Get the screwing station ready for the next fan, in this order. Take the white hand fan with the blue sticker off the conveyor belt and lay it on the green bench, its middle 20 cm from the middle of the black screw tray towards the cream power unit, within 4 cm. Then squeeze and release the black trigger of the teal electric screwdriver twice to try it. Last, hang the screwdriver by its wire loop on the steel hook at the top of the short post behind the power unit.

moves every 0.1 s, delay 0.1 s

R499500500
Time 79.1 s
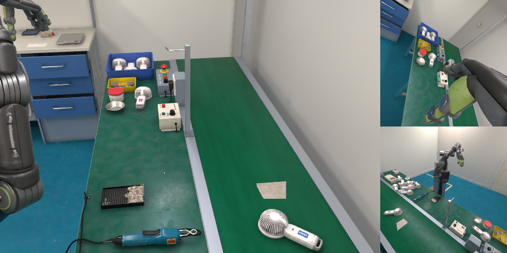C533 R373578501500600500540500592084t516498613i525600610m507602614r489602610l471598591e384592433

Rt500499500i500501500
Rt500496499i500506498m500503499r500502499
Rt500490497i500511494m500508496r500506497l499503498
Rt500487495i500514492m500511493r500509495l499505496
Rt500488494i500511492m500512491r500512492l497511491
Rm500509494r500509494l498510492
Rr500506495
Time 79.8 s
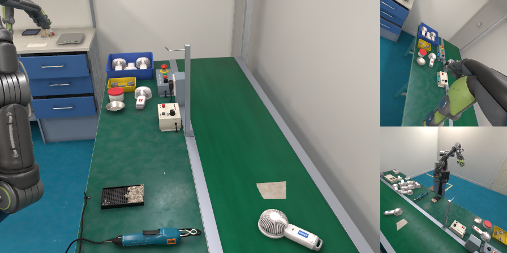C533 R373578501500600500540500592084t516486609i525613603m507612608r488610606l470601589e384592433

Rr500504497
Rt500499500l499503497
R501499500l499503497
R506498500501502501500l499503497
R515496501502506503500
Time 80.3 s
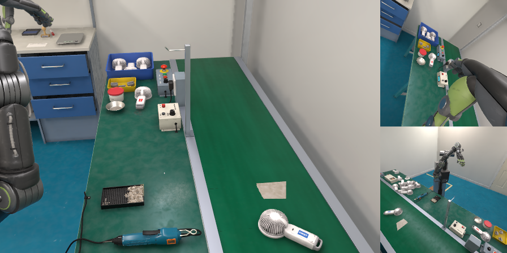C533 R373577501500600500540500592084t516483607i525616600m507617605r488617600l468608583e384592433

R526493502504510505500
R537492502505513506500
R548492502506516508500
R560492500507520510500
R570494498508524512500
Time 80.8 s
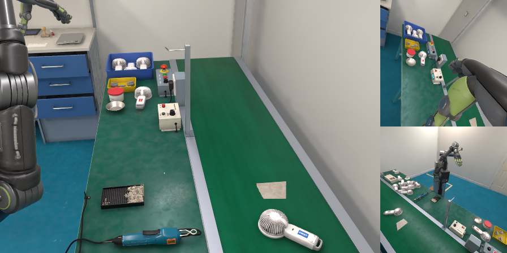C533 R389574502491599508558499582084t516482607i525616600m507617605r488617600l468610581e391592432

R581497494509528513500
R591502489509531514500
R599510483509534515500
R608519475508538515500
R613530465507541516500
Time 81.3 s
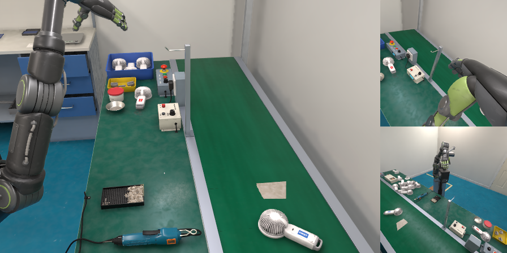C533 R434574499477592533591508542084t516482607i525616600m507617605r488617600l468610581e408594428

R616542455506543516500
R614554444505545515500
R610567432503547515500
R602581420501549514500
R594593408497550511500
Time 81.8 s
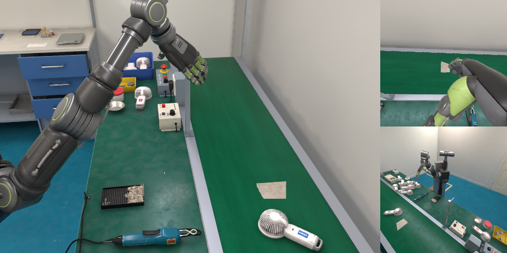C533 R495600474488581557587536468084t516482607i525616600m507617605r488617600l468610581e429606420

R590604393489552503500
R583594391477544488500
R572559413466525474500e515528489
R560517451459503468500e506516501
R550488487456486468500e503508508
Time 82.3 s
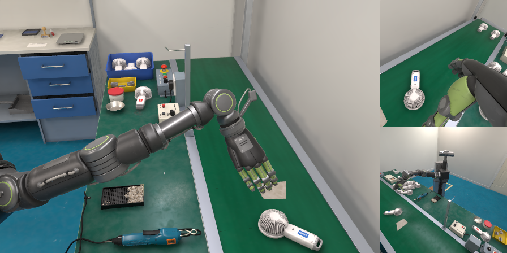C533 R544647422534590527540512409084t516482607i525616600m507617605r488617600l468610581e444625409

R541478516456475473500e500504509
R532482534457469479500e500500510
R524493544458466486500e499499511
R515506548458466493500e499500511
R507520545460467499500e499500510
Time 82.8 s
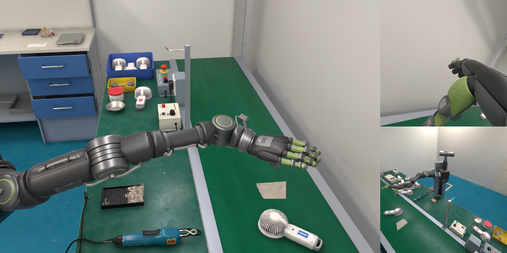C533 R566641427571569488559432457084t516482607i525616600m507617605r488617600l468610581e444627414

R501532539462469505500e499501509
R495540528464473509500e499500509
R490544517467477512500e499500508
R487546507469480514500e499501507
R485542497473484514500e499500506
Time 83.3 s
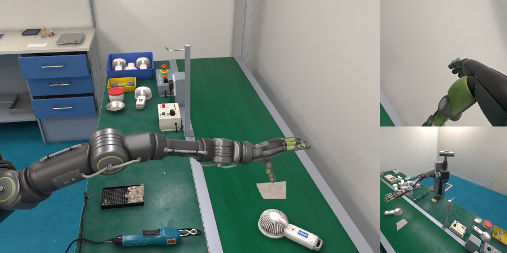C533 R566659444572566480568438540084t516482607i525616600m507617605r488617600l468610581e444626418

R484538489477488514500
R485532485480492513500
R486526484483494512500
R488519485486495510500
R491513488490497507500
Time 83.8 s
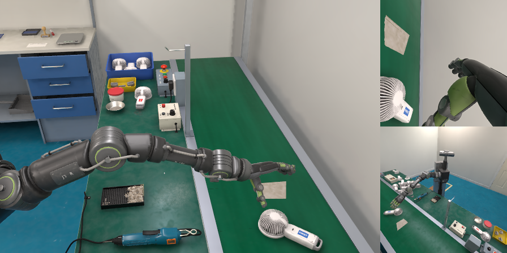C533 R559679438561571465566479572084t516482607i525616600m507617605r488617600l468610581e443626421

R494507492494499504500
R496503496
hold
R498499500500500500500
hold
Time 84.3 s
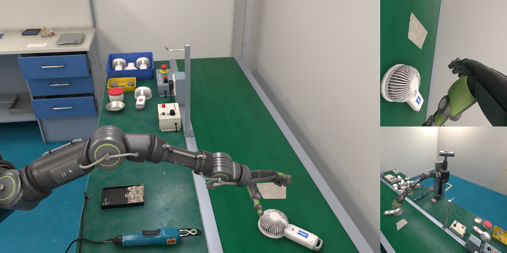C533 R557683434557572460565491576084t516482607i525616600m507617605r488617600l468610581e443626422

R499498500
hold
R499500500
R499505500e501508499
R499513500e501516499
R499519500e501521499
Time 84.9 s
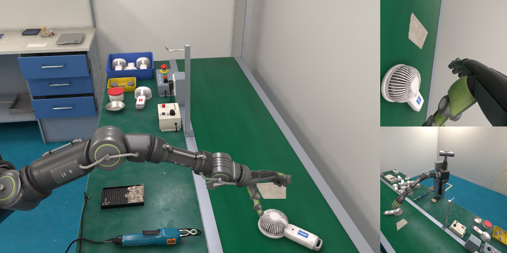C533 R557684434557572459565491576084t516482607i525616600m507617605r488617600l468610581e443627422

R499519500e501521500
R498515500e500518500
R498507500
hold
hold
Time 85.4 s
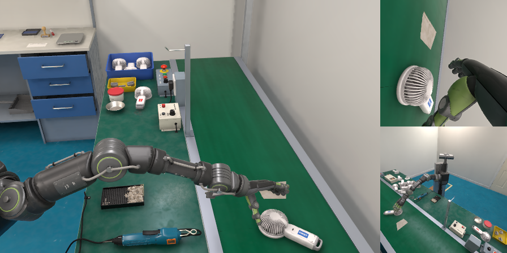C533 R557693434557572459565491576084t516482607i525616600m507617605r488617600l468610581e443636422

hold
hold
R505508501t500503500m500499500r500497502l501498502
R511517502t500509503i500496502m500497501
R510527501t500502500i500498502m500497502r500498502
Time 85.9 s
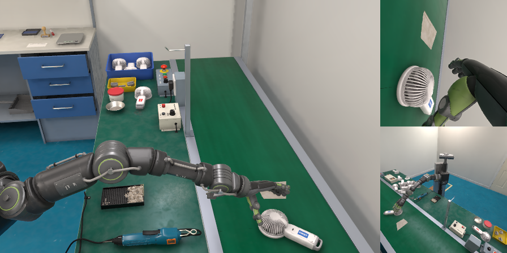C533 R558695435557572459565491576084t516484607i525616600m507617605r488616601l468609582e443638422

R506531501t500507503i500496502m500498501r500499501
R502528500500500500500t500518504i500493503m500495502
R499521499t500501500i500499501m500499500
R498511500t500508501i500497502m500498501
Rt501488496i500503499m500502500
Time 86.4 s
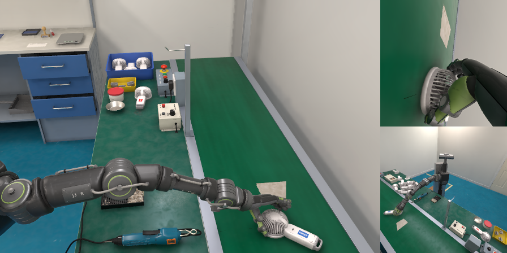C533 R561709435556572459565492575084t516495611i525610603m507612607r489614602l468608583e447652422

Rt500491497
Rt500491497
hold
hold
R498498500
R497498500
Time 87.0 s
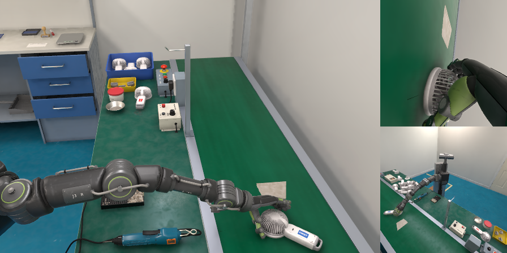C533 R561709435556572459565492576084t516486607i525612602m507614607r489614602l468608583e447653422

hold
R498498500
hold
hold
R499500500t500503501i500498501m500498501r500496503l501497503
R499503500t500511503i500496502m500497501
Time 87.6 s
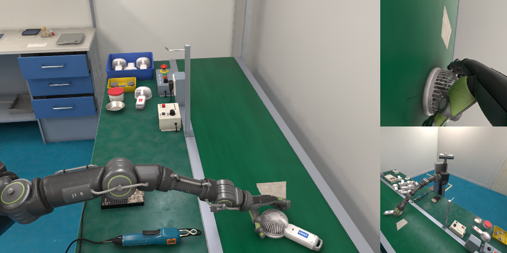C533 R560709435556572459565492576084t516486607i525612602m507614607r489614602l468608583e447652422

R498505499t500502500i500499501r500498501l500498501
R498504500t500506502i500498501m500498501r500498501l500499501
R498504500t501521503i500491504m500494503
R498505500t501500500i500500501m500501500
R499498500t502514503i500495502m500498501
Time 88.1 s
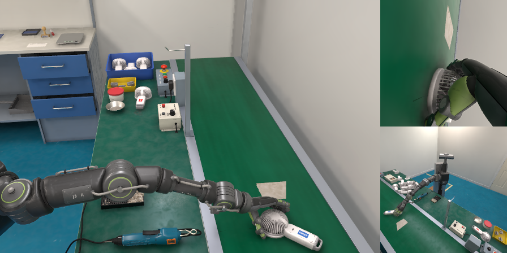C533 R560711435557572459565492576084t514493609i525608605m507610609r489610605l469605585e447654422

Rt504525502i500491503m500495501
Rt503532500i499486503m500492502
Ri499489503r500495503l501496503
Rt503526499i499486504m500494502l501495503
Ri499485504r500495503
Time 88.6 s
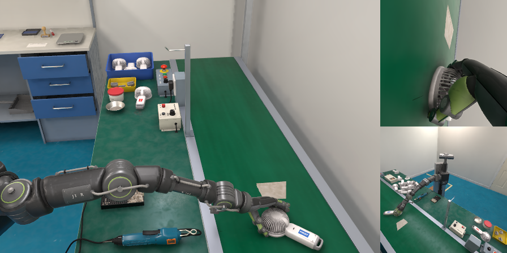C533 R560711435556572459565492576084t514505612i525605606m507607610r489609606l469604586e447653422

R499499500t503488499i500503499m500504499r500498501
R499498500t503498500i500499500m500502499
R499497499t502509501i500496501m500499500
R499497499t502518501i500492503m500495502r500499501l500500501
R499497500
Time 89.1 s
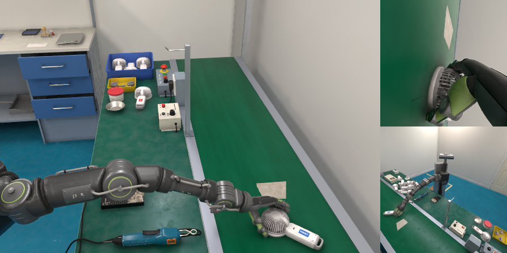C533 R560710435556572459565492576084t515502612i525605606m507609610r489605608l470600589e447653422

Ri499491503
Rt501521501i499485506m500490504r500496502l501497502
Ri499485506r500494502l501495503
Rt502522501r500495502
Rt502524500r500499500
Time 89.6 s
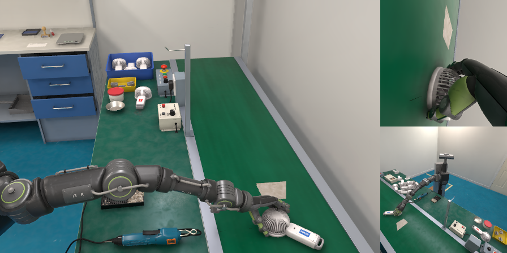C533 R561710435557572459565492576084t515503613i525604608m507605613r489602610l470598591e447653422

Rt503526500i499488503m500494501r500497501
Ri499489503m500495501r500499500
hold
hold
hold
R498495500
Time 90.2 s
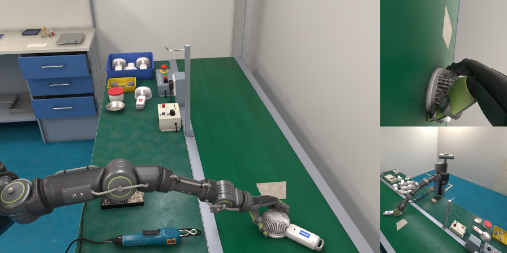C533 R561710435557572459565492576084t514501613i525601609m506603613r488599611l471595592e447653422

R498489500
R497479499
R494472499
R493473499
R493478499
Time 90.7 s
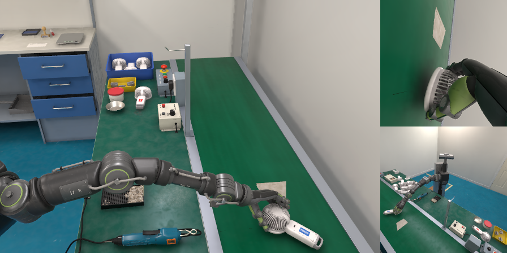C533 R559702435556572459565492576084t516503614i526602609m507603613r488597611l471595592e446646422

R495487499
R497494500
hold
hold
R486491509500497500500
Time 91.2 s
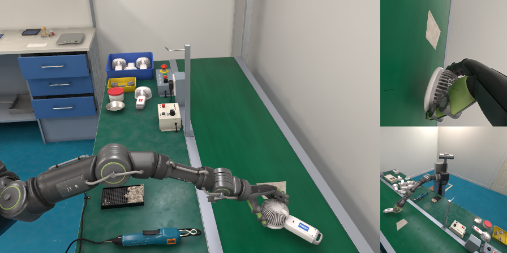C533 R558698435556572459565492576084t516503614i526602609m507603613r488597611l471595592e444640422

R471485518500494499500
R459482525500492499500t502526499i498489503m500496501r502503499
R453485528500492500500
R452488530500491500500
R452491530500491500500t502524499r499497501
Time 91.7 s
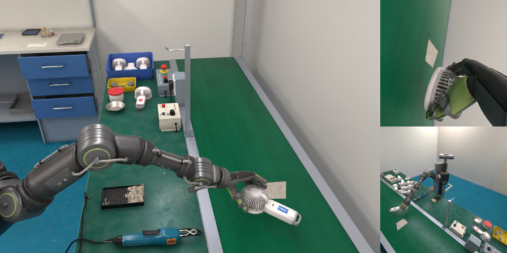C533 R541691446561571466555491583084t516504614i525603609m507604613r490600611l471595592e437623418

R451493530500491501500
R451494531499491501500
R451494531499491500500
R451495531500491500500e482485495
R451497531500491501500t500523500r501499500e483487495
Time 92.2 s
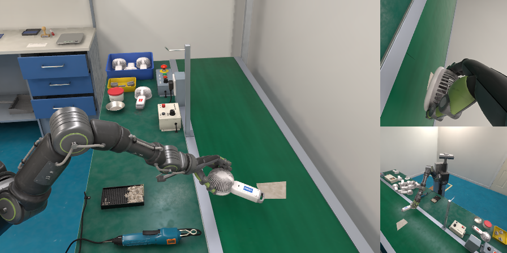C533 R515688462566571477541492591083t516504614i524603609m507604613r488597612l471595592e425610416

R452498531500491501500e483489500
R452498532500490500500e482490504
R451499532500490500500m499495501r501498500e483491505
R451500531500491500500
R452501530500491500500
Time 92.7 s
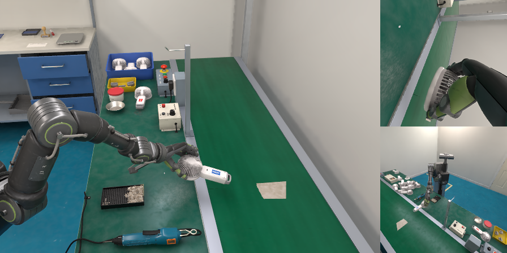C533 R490687478569571489525492597083t515504614i524603609m507604613r489597611l471595592e415604416

R452502530500491500500t501524499m499496501r501500500
R452503530500491500500
R452505530500491501500
R453506529500491501500e491500511
R453509529500490500500t500523499i500488504r500498501
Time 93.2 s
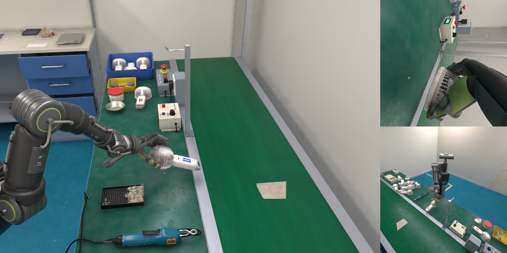C533 R464690495570572500509492599083t515505614i524603608m507605613r489598611l471595592e405601422

R454512529500491500500
R457515528500494500500r500496501
R460518525500497500500
R468521520t503523499r500499500
R476523515501499500500
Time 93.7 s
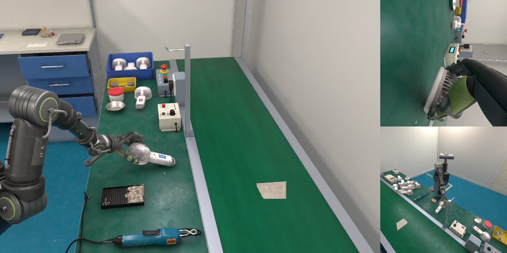C533 R442698509570571507498492600082t513504614i526602609m505603614r489595612l471595592e398603434

R485523509e507513519
R492521505t505524500i498490503m501498500r500499500e510512514
R496516502e508510510
R498510501e506506507
R499505500e505503503
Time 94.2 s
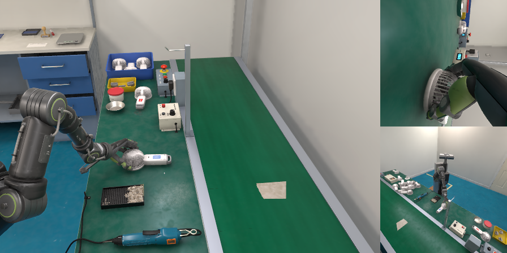C533 R436709513570571508497492600082t515504614i526601609m506603613r488597611l471595592e399610444

R499503500500499501500
Ri498491502r501497501
hold
R500500500t507525500i497492502r501496501
R500500500
hold
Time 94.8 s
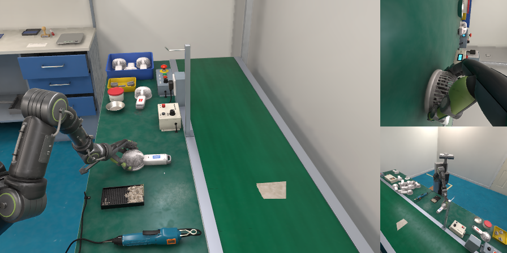C533 R436709513569572508497492600083t513503614i525601609m506603613r488596612l471595592e400610445

hold
R500501500500500500500t506522500i498494502m500499500
Rt502509501i499498501r500499500
Rt500499500i500501500m500501500r500501500
Ri500502499m500501499r500499501l500501499
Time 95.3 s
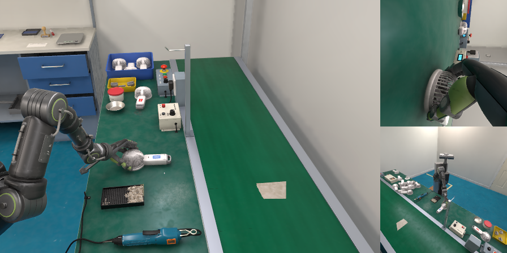C533 R436709513570571508497492600084t513503614i525601609m506603613r487596611l471595592e399610445

Rt500498500i500502499m500502499r500501500l500502499
Rt500498499i500503498m500503498r500502499
Rt501496498i500506497m500505497r500505498l499505497
Rt502487494i500510494m500509495r501516492l498509494
Rt503486493i500512491m500507496r501517490
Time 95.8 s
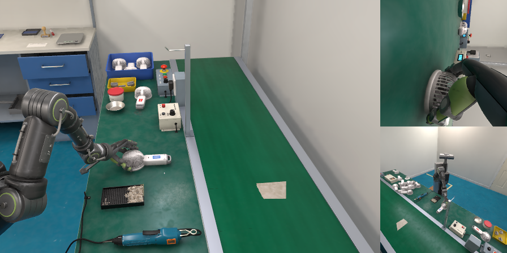C533 R436710513569572508497492600084t513498612i525603608m506607611r487598611l471597591e400610445

Rt503492496i500510494m501504499r501512493
Ri500504497m501501500r500505496l499504497
Ri500499500r500501499
Rl500502498
hold
hold
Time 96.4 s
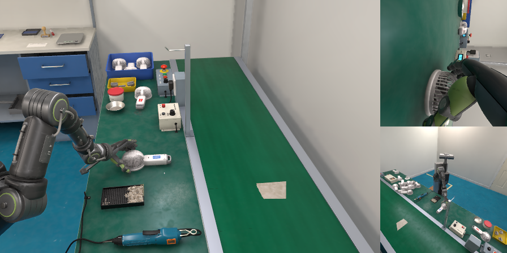C533 R436710513569572508497492600084t516488607i525611603m507612608r488612604l469605586e400610445

hold
hold
R499500499
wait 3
R500498500
R500493500e500494500
R499486500e500487500
R499479499e500480499
R499474499e498477497
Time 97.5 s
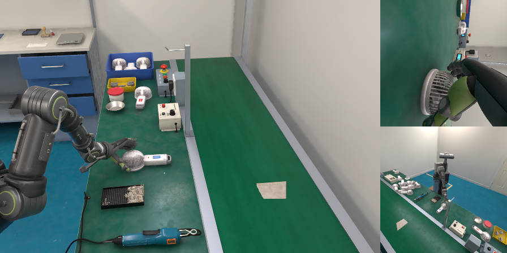C533 R436707513569572508497492600084t516488607i525611603m507612608r488612604l469605586e400608445

R499474500e498476498
R499476500e499478499
R499479500e500479500
R499480500e500480501
R499480500e500480501
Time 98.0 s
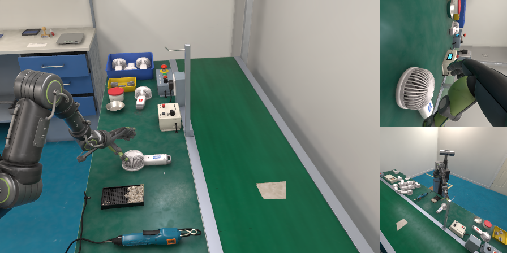C533 R436694513569572508497492600084t516488607i525611603m507612608r488612604l469605585e399596444

R499478500e500479500
R499478500e500479500
R499481500e502481502
R499487500e503485504
hold
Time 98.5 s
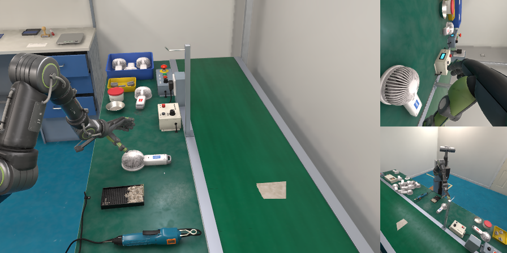C533 R436683513569572508497492600084t516488607i525611603m507612608r488612604l469605585e399585444

hold
hold
hold
hold
R505498492502508501500
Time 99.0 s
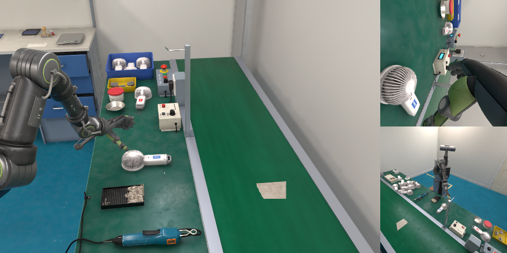C533 R436682513569572508497492600084t516488607i525611603m507612608r488612604l469605585e400583445

R510497485505517503500
R513496480506522504500
R515496478507524505500
R515497476507525505500
R515497475507526505500
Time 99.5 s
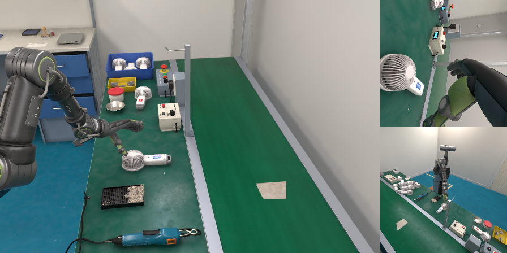C533 R442681504564576492531483594084t516488607i525611603m507612608r488612604l469605585e398582444

R514497475507526504500
R514498475507526504500e508499497
R514499474506526505500
R513500473506526505500
R512500473507526505500
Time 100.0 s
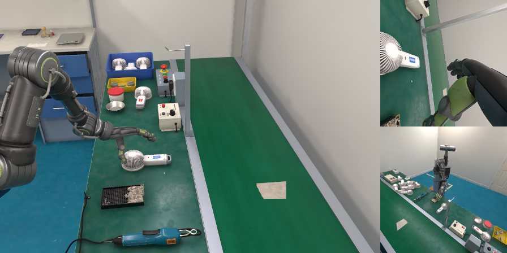C533 R450681490548584475572478566084t516488607i525611603m507612608r488612604l469605585e400581442

R512500473507526504500
R511500474507525504500
R510501473507525505500
R510502472507525505500
R510502472506525505500
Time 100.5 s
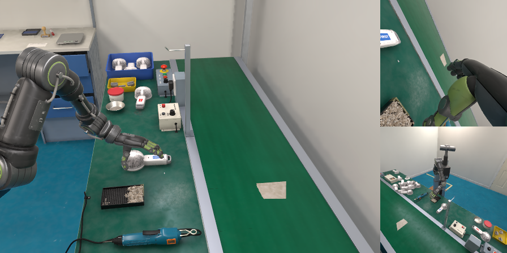C533 R456682475526591469596480521084t516488607i525611603m507612608r488612604l469605585e407581439

R509502472506525505500
R509503471507526504500
R508504471507526504500
R507504471506525505500
R507504472507525505500e512501486
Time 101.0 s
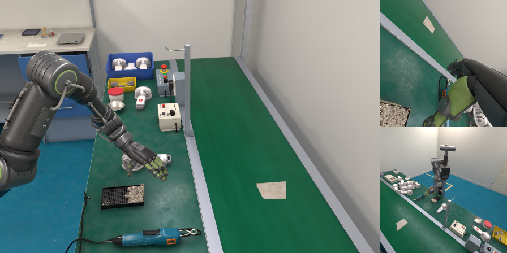C533 R461684460503597474596489473084t516488607i525611603m507612608r488612604l469605585e415582432

R506504471507525504500
R505505470507525505500
R505505470506525505500
R505506470506526505500
R504506471507525504500
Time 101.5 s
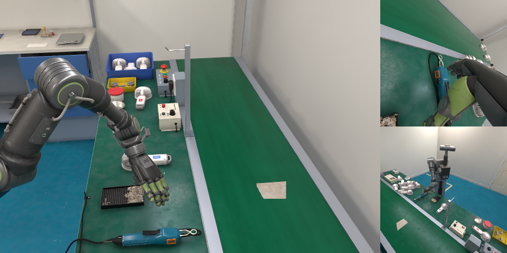C533 R464687444485598490573504432084t516488607i525611603m507612608r488612604l469605585e422582423

R503507470507525504500
R503507470506525505500e506503484
R503507470506526505500e504502489
R502507471507525505500e503501491
R501506475506522504500e503501492
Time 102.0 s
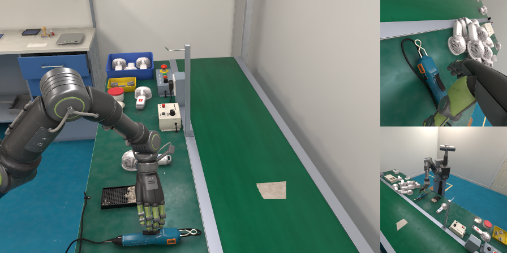C533 R466691429476596512532519407084t516488607i525611603m507612608r488612604l469605585e427584413

R501505480504517503500e503503492
R500502489502509501500
hold
R499499500500500500500
hold
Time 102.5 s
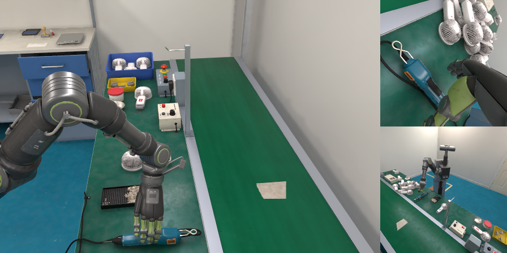C533 R466693422476594523512526404084t516488607i525611603m507612608r488612604l469605585e428585409

hold
Rt500501501i500498501m500499500r500499501
Rt500504503i501495504m500497502r499481505l500494504
Rt500508505i501491506m500493504r498449496l502471509
Rt500510505i501490506m500491505r499438473l504446496
Ri500493503m500492504r501454457l505445472
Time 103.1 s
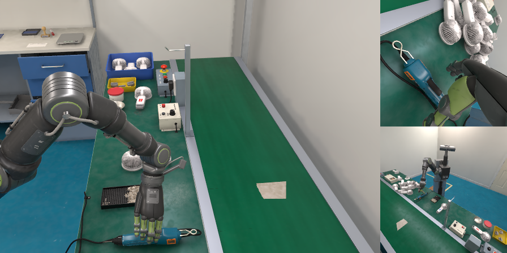C533 R467693422476594523512526404084t516490610i525607606m507610610r487592609l469598591e428585409

Rr501481463l503467464
Rm500498501l501491475
Rr500500494l500500490
R499501500t500503500i500498501m500496500r500500497l500500496
R499508498500502500500t500508500i500493502m500490500
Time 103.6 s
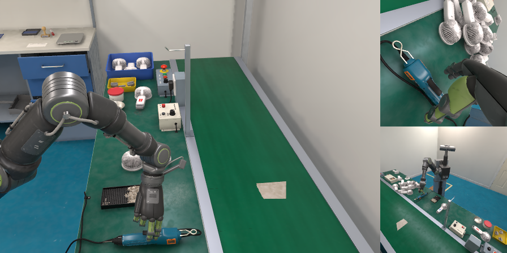C533 R467693422476594523512526404084t516499613i525600609m507602614r488546565l474544560e428585409

R500517497500503500500t500512500i500490503m500487500
R500524497500503500500t500511500m500488500
R500527500t500505500i500494502m500494500
R499524501500501499500t500504500i500498501m500496501
R499519502t500503500i500496501m500498500
